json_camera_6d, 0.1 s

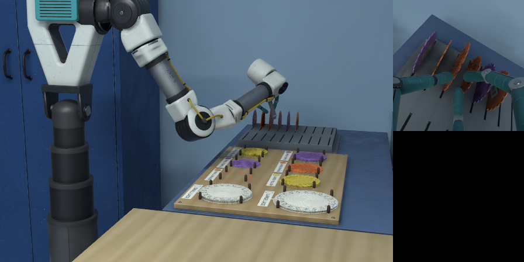R 287 -75 2215, 23 43 87, 96 7 -28, 18, tips 0 -16 199, 13 7 200, -13 8 200. Base. Camera 1300, 0 -98 -22
{"arm": {"position": [0.287, -0.075, 2.215], "rotation": [0.180, -0.901, 0.395, 0.957, 0.068, -0.280], "gripper": 0.018, "thumb": [0.000, -0.016, 0.199], "index": [0.013, 0.007, 0.200], "middle": [-0.013, 0.008, 0.200]}, "base": [0.000, 0.000, 0.000]}

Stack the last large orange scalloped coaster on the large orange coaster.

{"arm": {"position": [0.287, -0.072, 2.225], "rotation": [0.177, -0.902, 0.394, 0.958, 0.067, -0.278], "gripper": 0.018, "thumb": [0.000, -0.016, 0.199], "index": [0.014, 0.007, 0.199], "middle": [-0.013, 0.007, 0.200]}, "base": [0.000, 0.000, 0.000]}
